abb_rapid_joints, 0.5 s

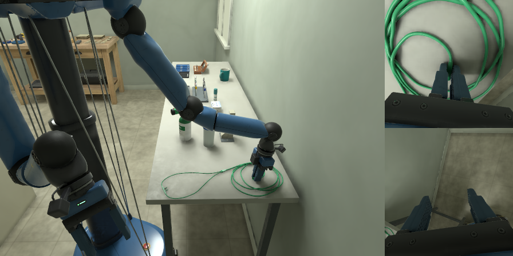R joints -14 7 125 -1 -99 -149, 530 -108 247, 53 11 -84, -23 -94 -27, 68. L joints 40 29 55 3 -91 -157, 468 524 14, -5 -11 -99, 89 -45 0, 11. Torso joints 790. Base. Camera 878 -163 715, -66 54 -52, 63 77 0
T_ROB_R: MoveAbsJ [-14.0,7.1,125.1,-1.1,-99.4,-148.7], vmax, fine, tool0;
T_ROB_R: g_MoveTo 68.0;
T_ROB_L: MoveAbsJ [39.8,29.2,55.0,3.0,-90.6,-156.9], vmax, fine, tool0;
T_ROB_L: g_MoveTo 11.2;
Set_torso [789.8];
Set_base [0.0,0.0,0.0];

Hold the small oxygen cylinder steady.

T_ROB_R: MoveAbsJ [-13.9,7.1,125.2,-1.1,-99.4,-148.8], vmax, fine, tool0;
T_ROB_L: MoveAbsJ [40.1,26.0,64.1,4.3,-94.8,-155.0], vmax, fine, tool0;
T_ROB_L: g_MoveTo 0.0;
Set_base [0.1,-0.1,0.0];
